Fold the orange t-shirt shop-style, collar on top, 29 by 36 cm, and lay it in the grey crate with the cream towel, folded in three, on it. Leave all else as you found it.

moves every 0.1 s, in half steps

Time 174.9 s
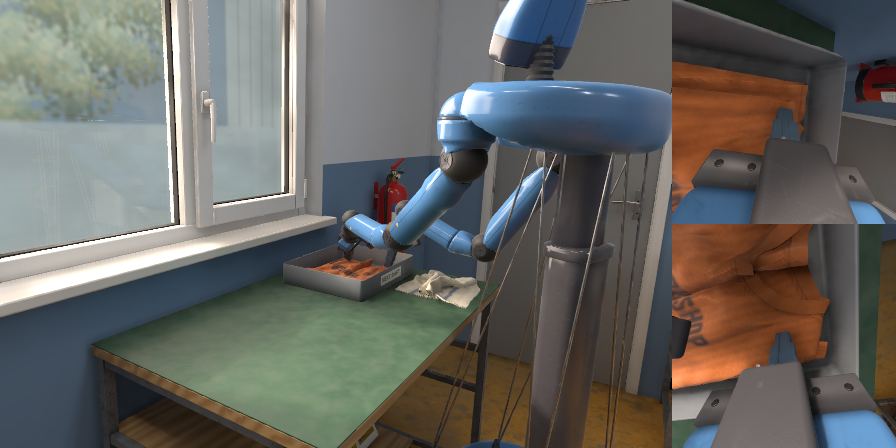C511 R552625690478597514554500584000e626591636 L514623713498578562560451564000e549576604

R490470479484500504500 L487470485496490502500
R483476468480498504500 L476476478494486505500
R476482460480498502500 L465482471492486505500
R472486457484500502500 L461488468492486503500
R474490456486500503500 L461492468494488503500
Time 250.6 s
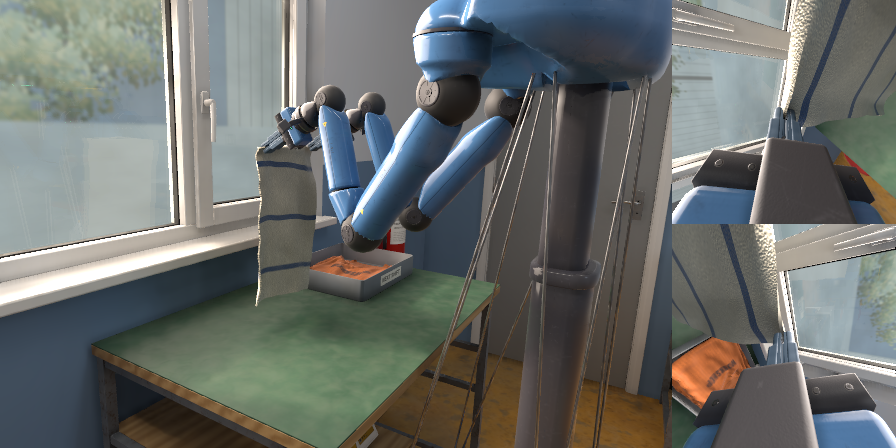C511 R481512612429551548457414528002e555554575 L452512569428551547543586471004e515554515

R489508509 L489512507
R483516512500500498500 L483522512500500498500
R481522514500500496500 L481528514498500496500
R483530512497500494500 L483540512496500496500
R491538507495500494500 L491550507495500494500
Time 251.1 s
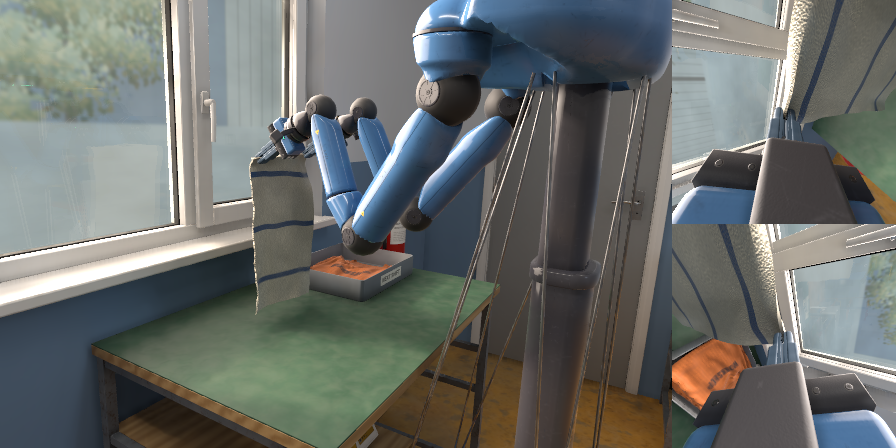C511 R476518615431555546454417530002e556554577 L448520572430555546546583469004e515555513

R508544497493500493500 L506552495495500492500
R523544486493500493500 L523548486495500492500
R532540479495500492500 L532542479495500492500
R536536476495500492500 L536540474495500490500
R540534474495500490500 L540536474495500490500
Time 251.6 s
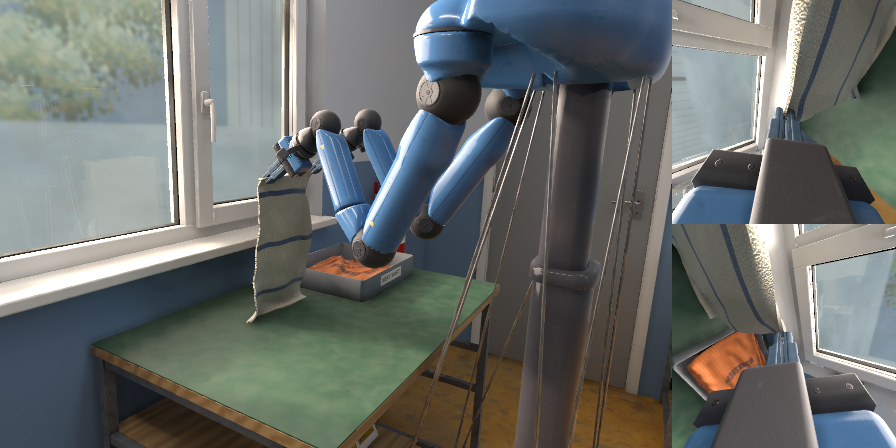C511 R483530611435563543448422535002e563559574 L455533567435563543552578466004e521561506

R541534472495500490500 L541534472493500491500
R541532472495500492500 L541532472493500493500
R542530474495500492500 L541530472495500492500
R542532474495500492500 L542532474495500492500
R540534474495500492500 L540534474495500492500
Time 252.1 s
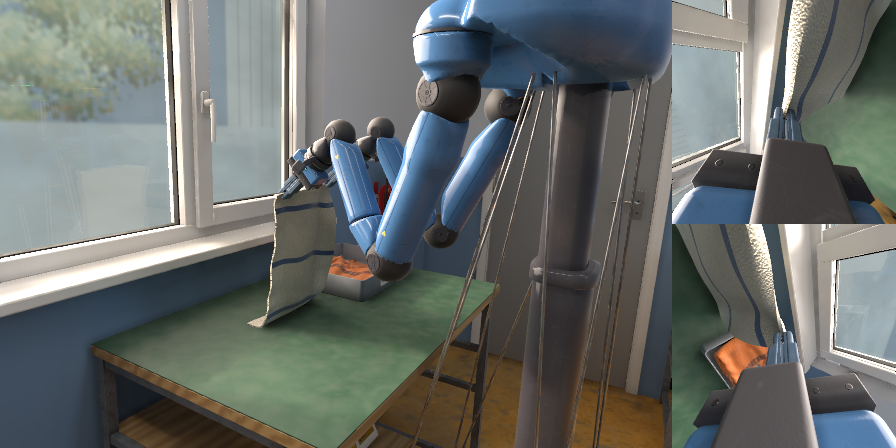C511 R495539603439569540443427538002e572564570 L466542560440569540557573462004e529566499

R540536474495500492500 L539536472495500492500
R540536474495500492500 L539536472493500493500
R540536474495500492500 L538538474493500493500
R538538476495500492500 L538538476495500492500
R538538476495500492500 L538538476495500490500
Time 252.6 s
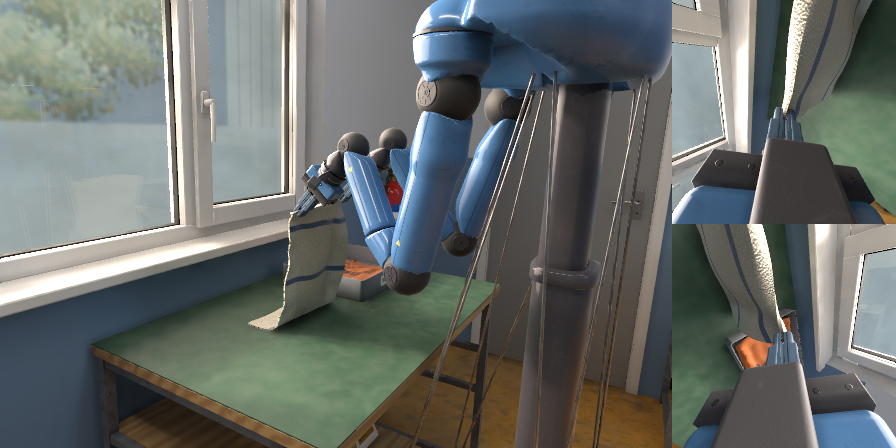C511 R505549596444574537438433541002e585569566 L477552553444574537562567459004e537570489

R538538474493500491500 L538538474493500491500
R536540476493500491500 L536540474493500491500
R536540476493500491500 L536540476493498491500
R536540476493500491500 L536540476493500491500
R536542476493500489500 L536542476493500489500
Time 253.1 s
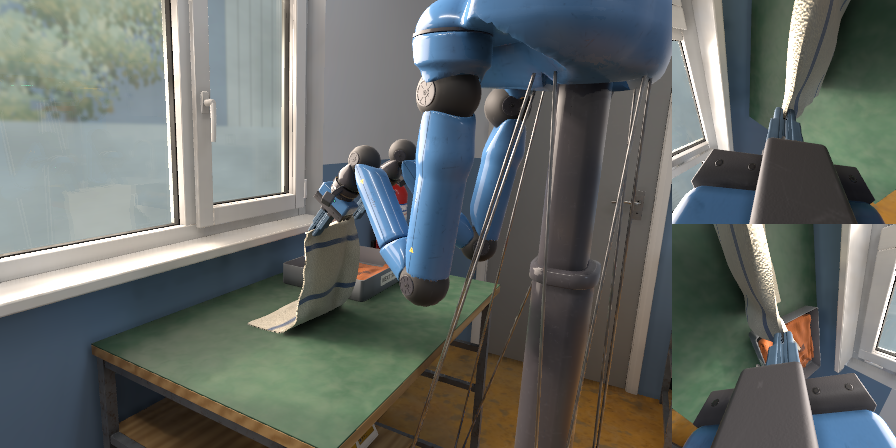C511 R515560589451581532433441545002e597571563 L487564546451581532567559455004e545571479

R536544476493500489500 L536544476493500489500
R536544476493500489500 L536544476493500489500
R536542476493500489500 L534542477493500489500
R536542478493500489500 L534542477493500489500
R534544479493500491500 L534544477493500489500
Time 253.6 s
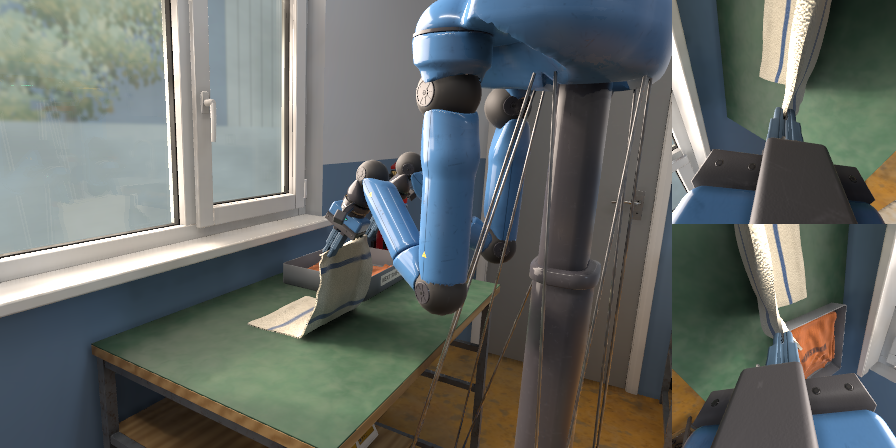C511 R525573583459587527427451549002e609572562 L497576540459587527573549452004e550572468

R532546479493500491500 L534546477493500489500
R532546479493500489500 L532546479493500489500
R530546479493500487500 L530546479491500489500
R528548481493500487500 L526548481491500487500
R527550483491500487500 L525550484491500487500
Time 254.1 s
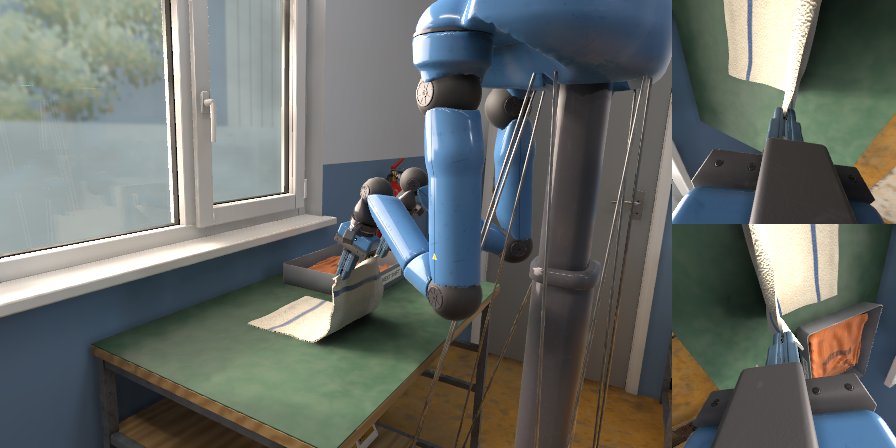C511 R533586577469593521423463551002e620571561 L505589534469593520578537449004e555571459

R523546488491500487500 L521548486493500487500
R517540490493500489500 L517540488493500489500
R511528493495500492500 L511528491493500493500
R508518495495500494500 L507518493495500494500
L504508498
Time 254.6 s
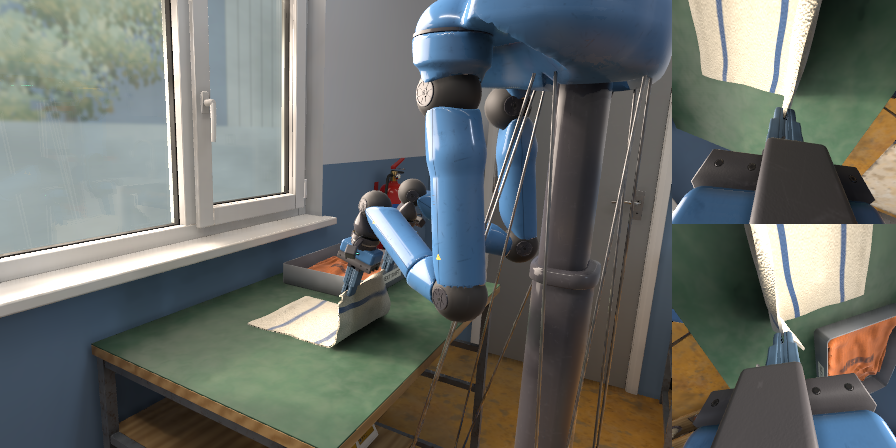C511 R537594575477596515420472553002e623571561 L508597532477596515580528447004e556570457

hold
R500500500
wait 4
R498500500
hold
hold
hold
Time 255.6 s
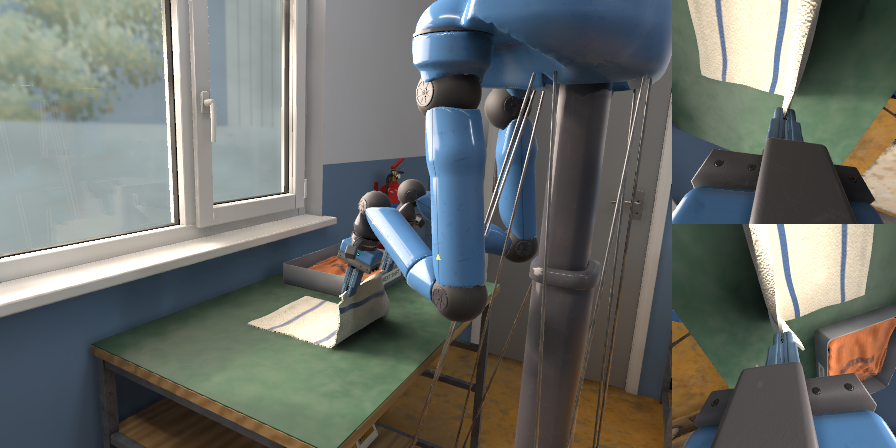C511 R537595575477596515420472553002e623571561 L508597532477596515580528447004e556570457

hold
hold
R496504502500500498500 L496506500498500498500
R492512505498500496500 L492514503498500496500
R485522510497500494500 L487520507497500494500
R479528512497500494500 L481526510495500494500
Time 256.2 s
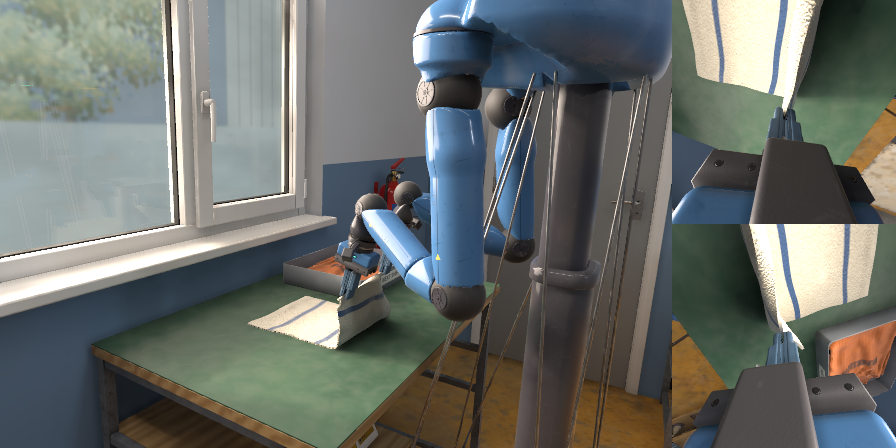C511 R535597576479597514419475554002e620571561 L507600533479597514581525447004e556571459

R471532517495500492500 L475530514495500492500
R468534521495500492500 L471532517495500492500
R464534524495500492500 L468530519495500492500
R462532522495500492500 L468528521495500492500
R464532524495500492500 L468528519495500492500
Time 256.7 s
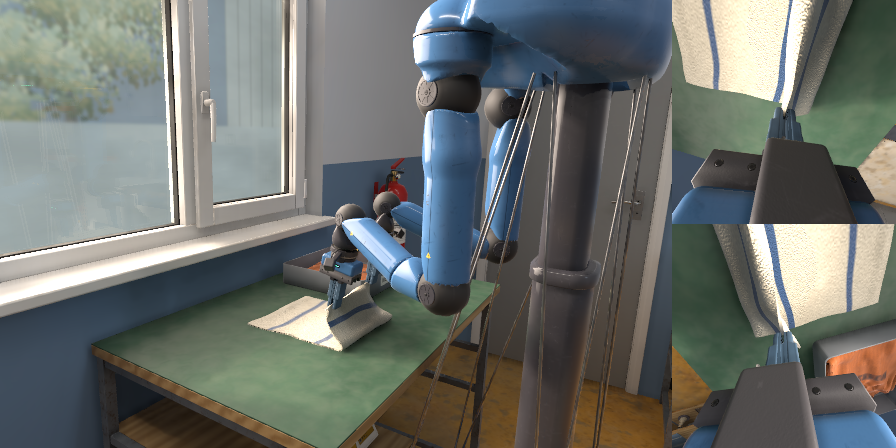C511 R526607582486599510418483555002e609572562 L499609538486599510582517446004e551572468

R466532523495500492500 L468530519495500492500
R466532521495500492500 L468532521493500493500
R466534521495500492500 L468532519493500493500
R466536521495500492500 L470532519495500492500
R468538519495500492500 L470534519495500490500
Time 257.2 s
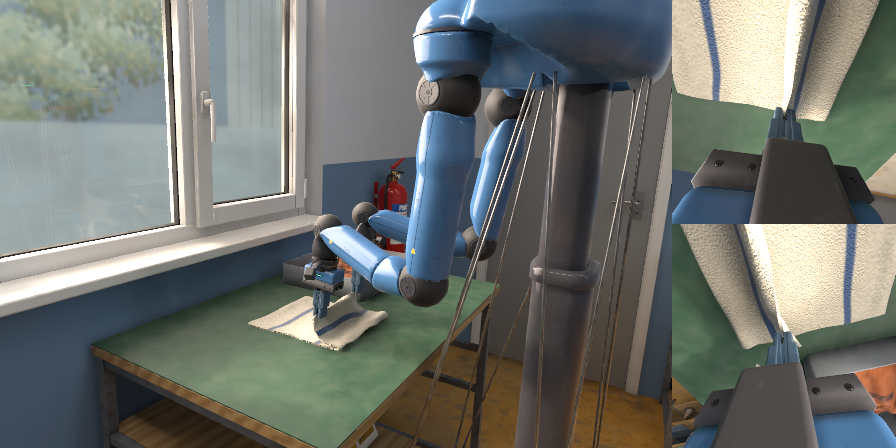C511 R516617588494600505417492555002e596571565 L490618543493600504583508445004e543571479

R470540519493500491500 L469536517493500491500
R472540519493500491500 L471536517493500491500
R475536514495500494500 L477532514495500494500
R481532512 L481528512498500498500
R489524509500500500500 L489520507
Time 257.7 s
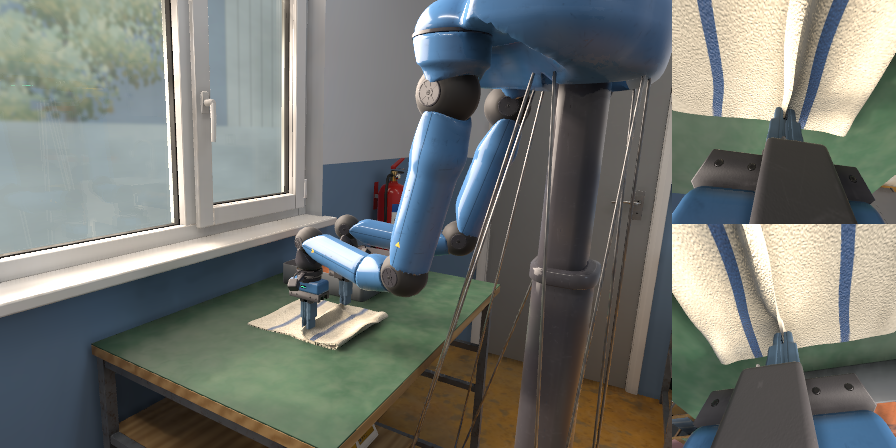C511 R508627592500600500417500555002e585569569 L483628548500600499583500445004e535570487

R494516505 L492512503
L498506500
hold
R500500500
hold
R500500500500500498530 L500500500500500498528
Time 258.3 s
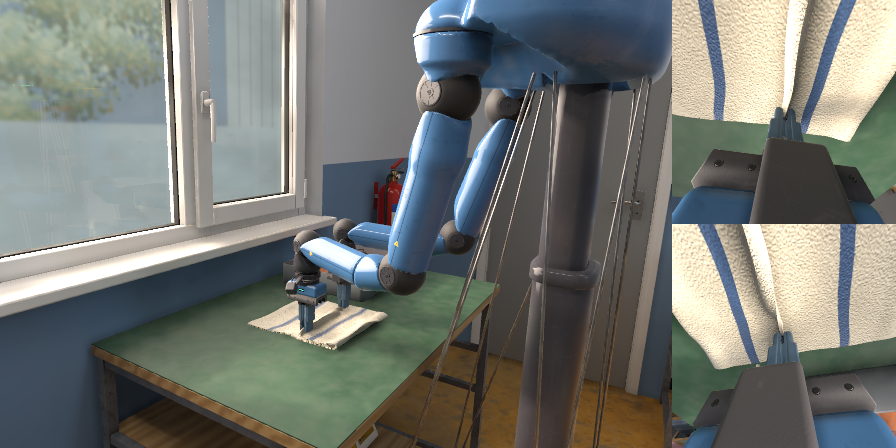C511 R508630593500600500417500555002e584568569 L482629548500600500583500445004e535569488

hold
R500500500500500500500 L500498500500500500500
hold
hold
hold
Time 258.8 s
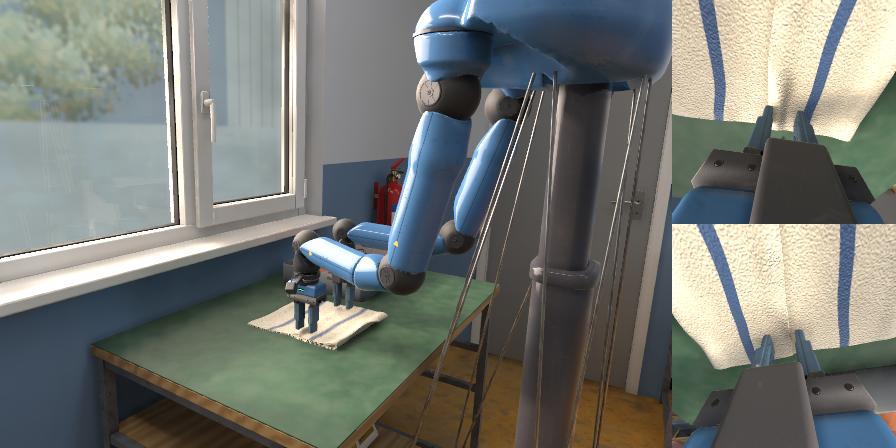C511 R507630593500600500417500555032e584568569 L482629548500600500583500445032e534569488

L500500500
hold
R500496500 L500498500
R500486500 L498488500
R498476502 L496476500
R489462509 L488462505
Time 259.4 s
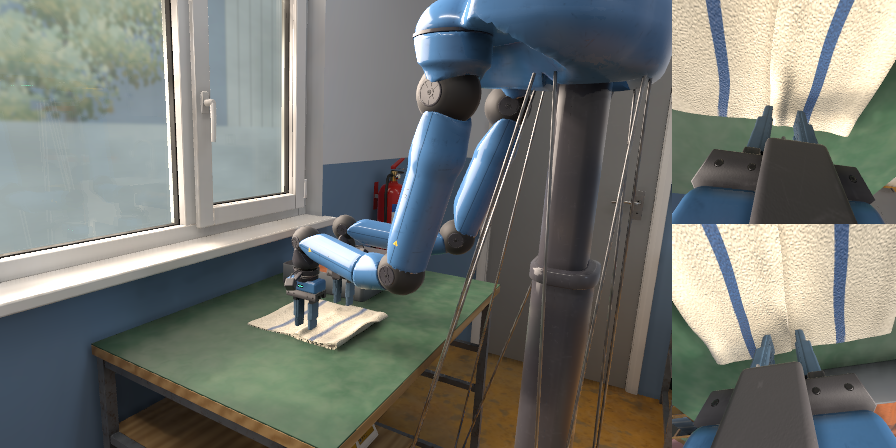C511 R507626593500600500417500555032e584568569 L481626548500600500583500445032e534569488

R479454516 L475454512
R462458528 L454458527
R448468539 L439470536
R438480546 L430484541
R436492548 L426492543
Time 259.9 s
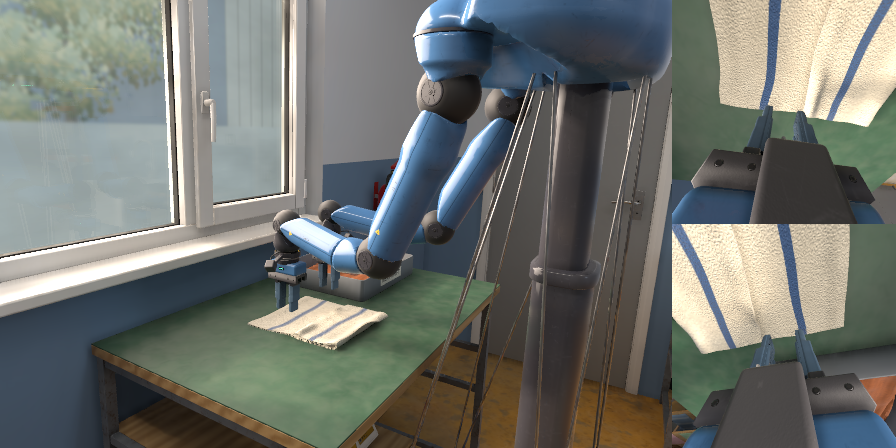C511 R494617603500600500417501555032e571563575 L466618557500600500583500445032e523564498

R436500548 L426500543
R436506546 L430506543
R444510542 L439510538
R453512535 L449512531
R464512526 L462512522
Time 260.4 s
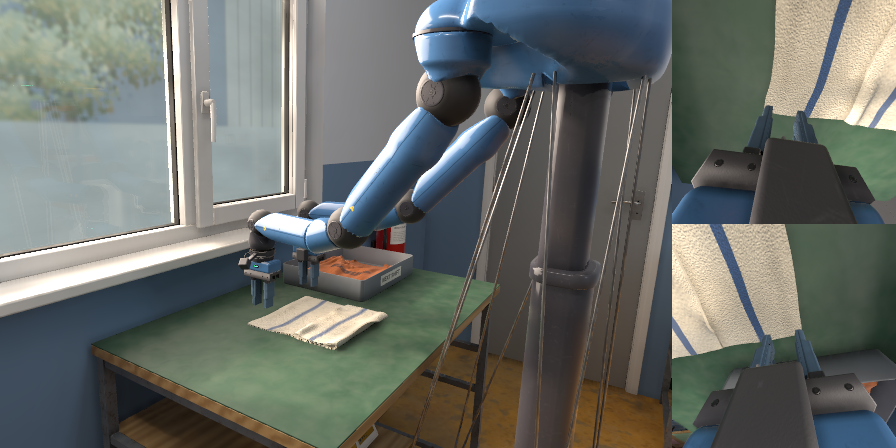C511 R479620615501600500417501555032e553550584 L449620567501600499583499445032e507551512

R477508516 L475508514
R491504507 L489504507
R498500500
hold
hold
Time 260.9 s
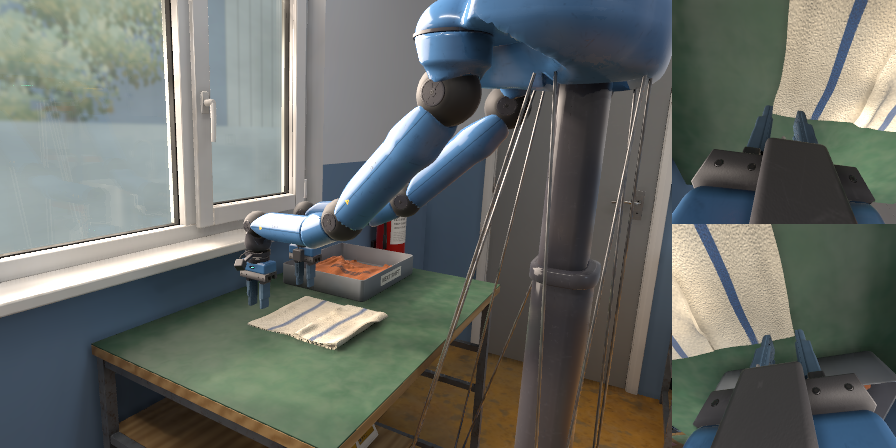C511 R477621616500600500417500555032e549546586 L447621569500600500583500445032e504547515

R500502500
R500510500e500510500 L500510500e500510500
R500522500e500524500 L500524500e500524500
R500530500e500534500 L500530500e500534498
R500526500e500530500 L500526500e500530498
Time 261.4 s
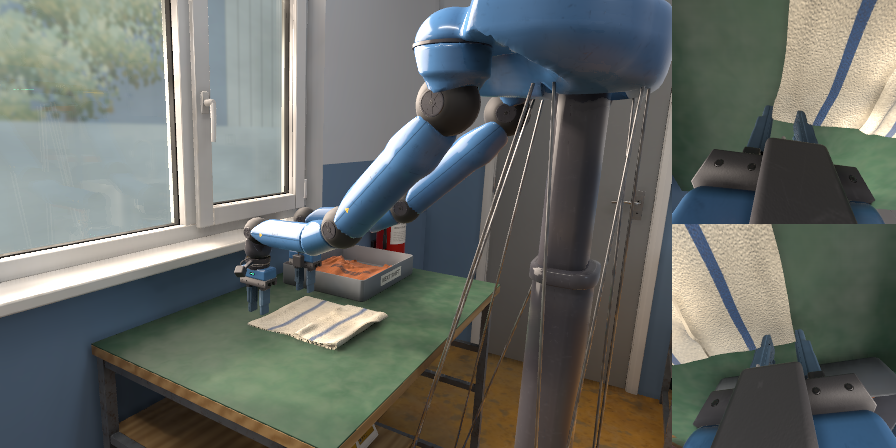C511 R477626616500600500417500555032e549550586 L447626569500600500583500445032e504552515

R500512500
hold
hold
hold
hold
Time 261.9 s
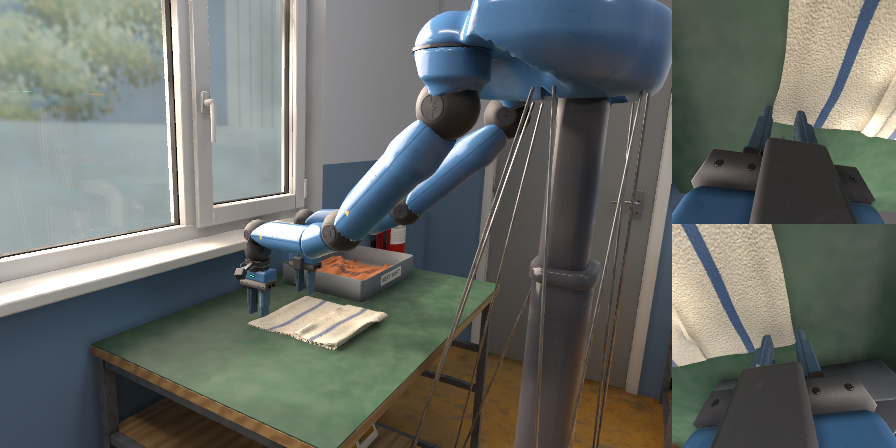C511 R477627616500600500417500555032e549552586 L447627569500600500583500445032e504554515

R496506502500500500492 L498506502500500500492
R494512503 L496512502
R494518503 L496520502
R494526503 L496524502
R496522502 L496522502502500500500
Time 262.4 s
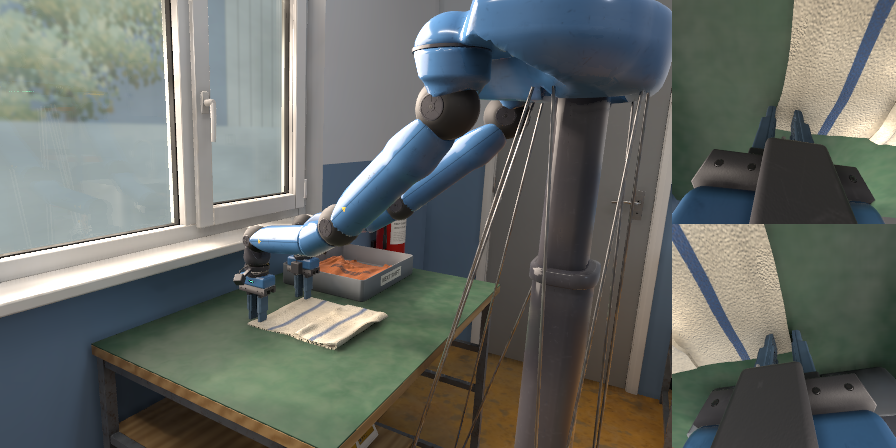C511 R475632617500600500417500555024e546548588 L446632569500600500583500445024e502551516

R498514500 L498514500
R500506500 L500508498
R502504500
hold
hold
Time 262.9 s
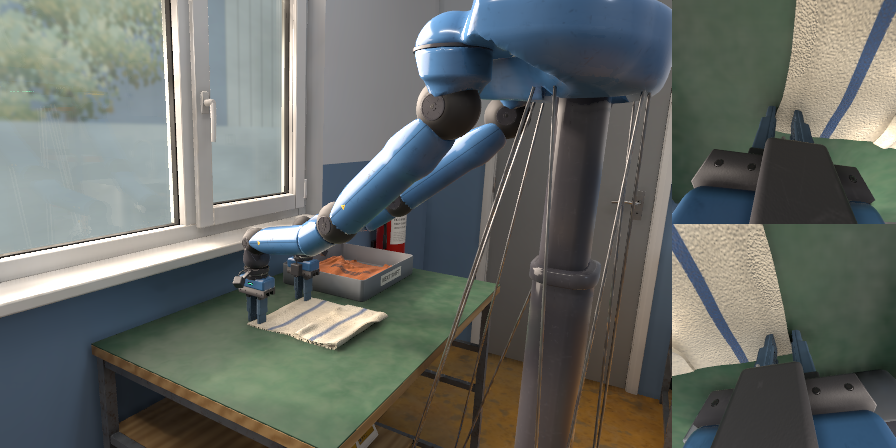C511 R475633617500600500417500555024e544546588 L446633569500600501583500445024e501550517

R500504500500500500476 L500504498500500500490
L500504498500500500490
L500504498498500500490
L500504500498500500490
L500504500500500500493
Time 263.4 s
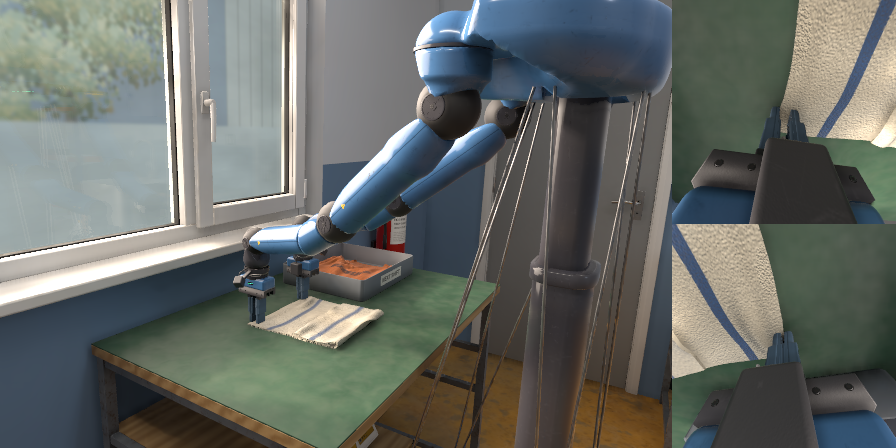C511 R475632617500600500417500555003e544546588 L446633569500600500583500445007e501549517

L500504500500500500493
hold
L498504500500500500495
hold
hold
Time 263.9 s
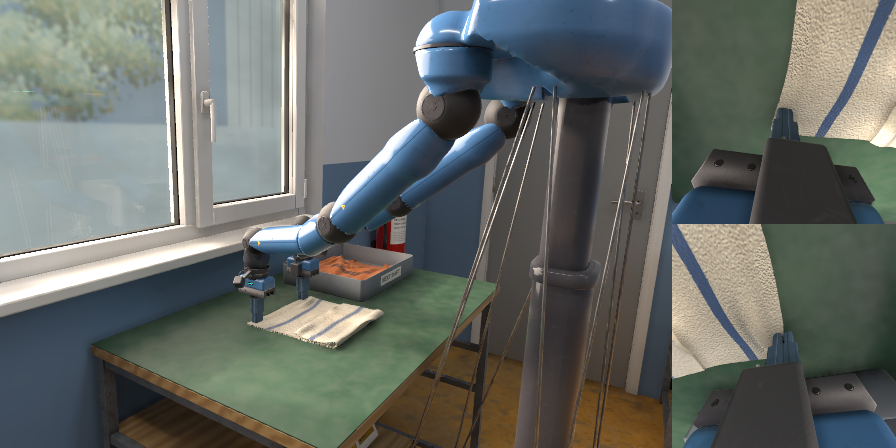C511 R475632617500600500417500555003e544546588 L446633569500600500583500445000e501550517

R504508500 L500504500
L502504498
R508508497 L504504498
R512508495 L506504495
R512508495 L508504495
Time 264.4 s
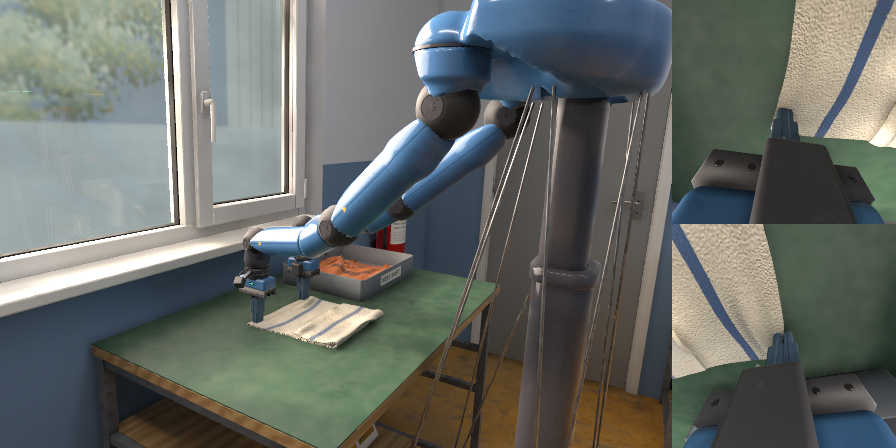C511 R476632616499600501417499555003e546549587 L446633569500600501583501445000e502551516

R510508495 L508504495
R510508495 L506504495
hold
hold
hold
L502498498
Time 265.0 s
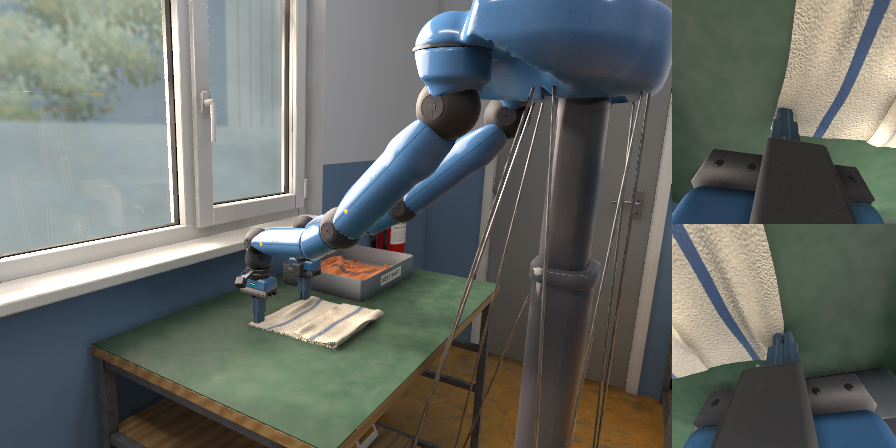C511 R476632616499600501417499555003e547550587 L447633569500600501583501445000e503552515

L504490498
L502486498
L502484500
L500490500
hold
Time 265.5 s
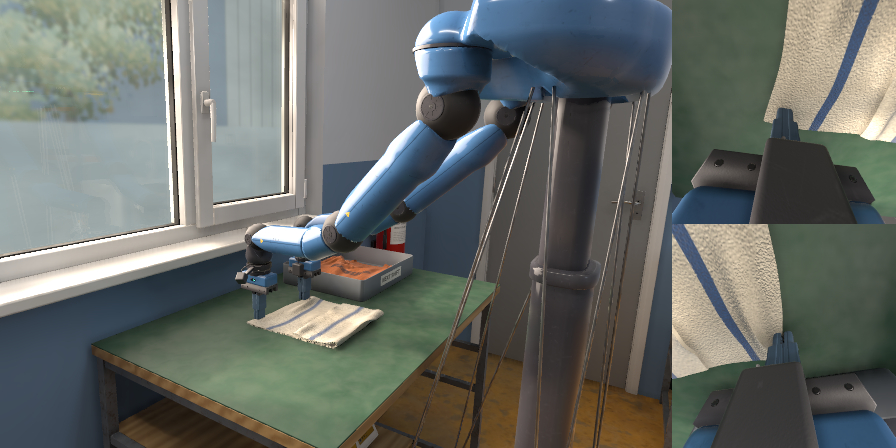C511 R476632616500600501417499555003e547550587 L447630568500600500583500445000e504554514

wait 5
L498500502
hold
hold
hold
L500500500500500500532
hold
hold
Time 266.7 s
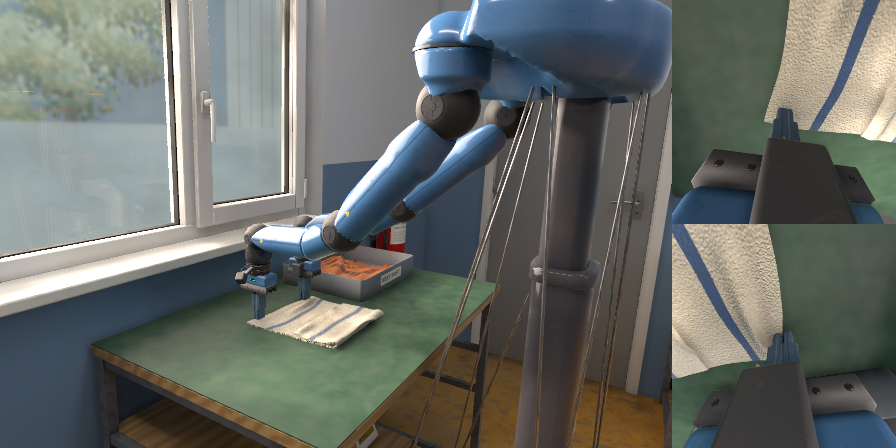C511 R476632616500600501417499555003e547550587 L447630568500600500583500445000e504554514

hold
hold
hold
hold
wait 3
L500502500
